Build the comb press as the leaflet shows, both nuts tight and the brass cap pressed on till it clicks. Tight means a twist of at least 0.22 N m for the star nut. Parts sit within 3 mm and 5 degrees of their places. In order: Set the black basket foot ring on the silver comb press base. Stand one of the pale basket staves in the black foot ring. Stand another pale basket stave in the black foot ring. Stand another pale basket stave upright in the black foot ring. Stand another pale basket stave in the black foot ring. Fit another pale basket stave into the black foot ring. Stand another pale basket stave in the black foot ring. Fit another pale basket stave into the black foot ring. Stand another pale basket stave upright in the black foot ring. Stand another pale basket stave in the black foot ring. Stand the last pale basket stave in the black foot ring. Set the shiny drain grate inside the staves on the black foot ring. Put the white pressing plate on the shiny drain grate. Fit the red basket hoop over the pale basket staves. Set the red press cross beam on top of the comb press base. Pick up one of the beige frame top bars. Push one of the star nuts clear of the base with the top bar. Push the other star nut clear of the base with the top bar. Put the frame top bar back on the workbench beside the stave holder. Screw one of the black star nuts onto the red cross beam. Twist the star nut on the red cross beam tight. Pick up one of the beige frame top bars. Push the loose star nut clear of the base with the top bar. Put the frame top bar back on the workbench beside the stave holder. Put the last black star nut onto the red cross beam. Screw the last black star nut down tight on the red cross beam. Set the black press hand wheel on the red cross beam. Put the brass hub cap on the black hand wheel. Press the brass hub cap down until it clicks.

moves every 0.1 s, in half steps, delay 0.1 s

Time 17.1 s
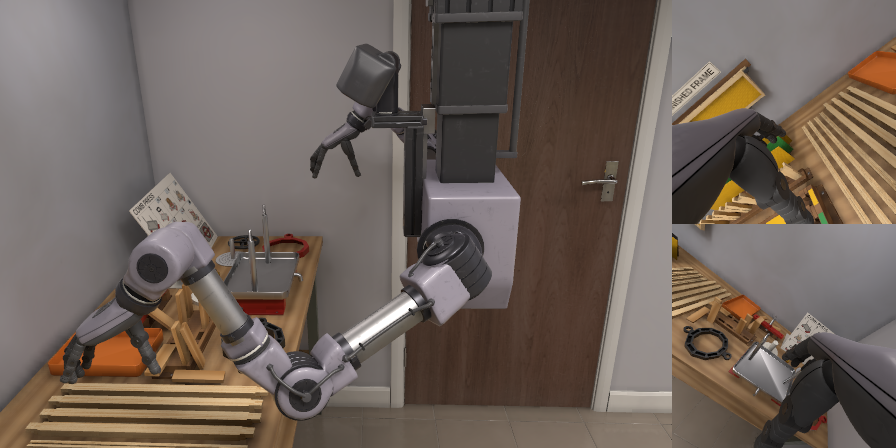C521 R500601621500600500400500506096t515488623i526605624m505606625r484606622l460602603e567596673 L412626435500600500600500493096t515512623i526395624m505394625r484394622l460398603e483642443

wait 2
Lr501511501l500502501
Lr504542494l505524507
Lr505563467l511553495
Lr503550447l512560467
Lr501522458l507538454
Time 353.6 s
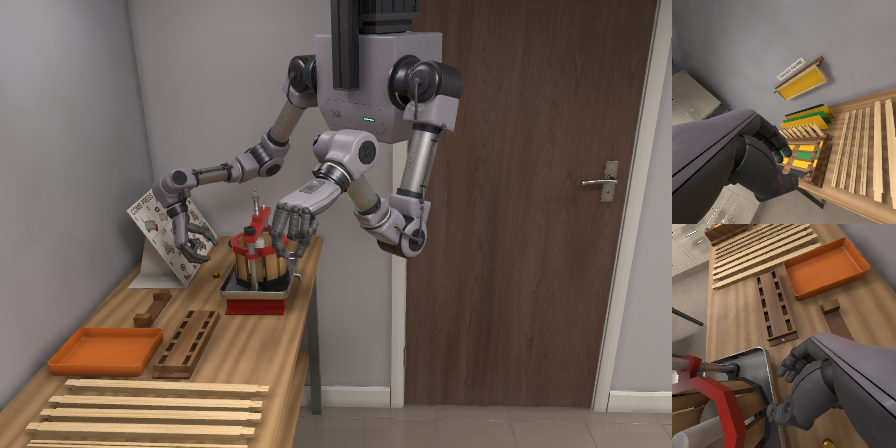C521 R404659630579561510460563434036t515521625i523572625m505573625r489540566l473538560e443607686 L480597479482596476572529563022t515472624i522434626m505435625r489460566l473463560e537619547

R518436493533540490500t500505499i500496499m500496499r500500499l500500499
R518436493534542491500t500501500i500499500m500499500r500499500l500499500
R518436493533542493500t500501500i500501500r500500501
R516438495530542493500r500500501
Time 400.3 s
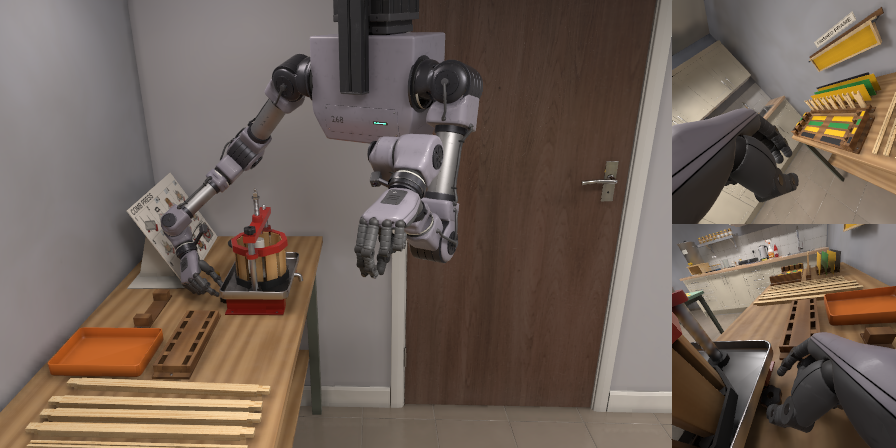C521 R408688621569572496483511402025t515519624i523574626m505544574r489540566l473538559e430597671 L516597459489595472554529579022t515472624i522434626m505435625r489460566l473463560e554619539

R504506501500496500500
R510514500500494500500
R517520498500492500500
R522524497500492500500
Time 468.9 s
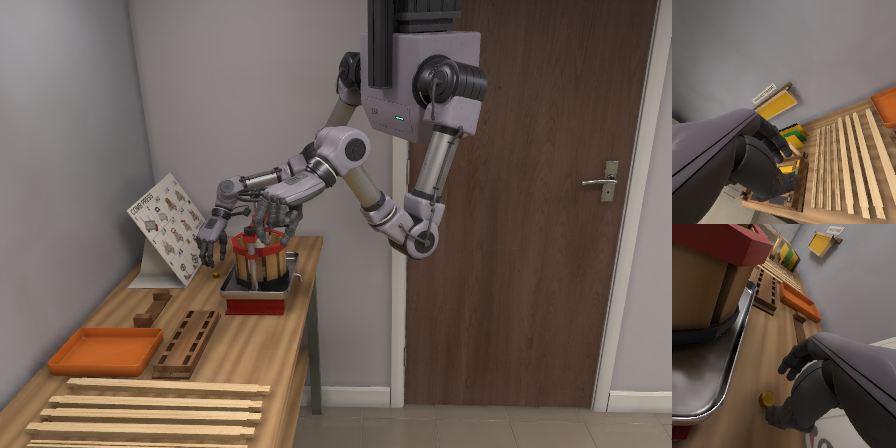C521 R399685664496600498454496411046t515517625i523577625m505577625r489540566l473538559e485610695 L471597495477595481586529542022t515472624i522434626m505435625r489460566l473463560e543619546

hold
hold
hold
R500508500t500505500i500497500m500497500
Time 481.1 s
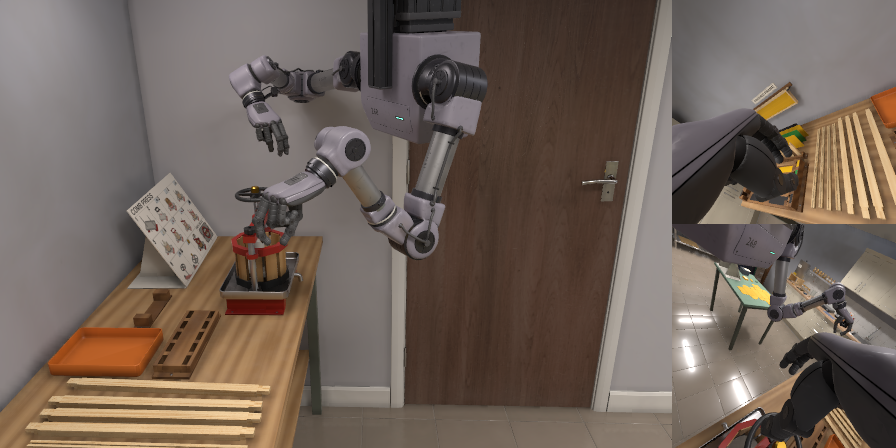C521 R458588639513599497549491413070t515504624i524589626m505589625r489540566l473538559e472557732 L471597495477595481586529542022t515472624i522434626m505435625r489460566l473463560e543619546

done
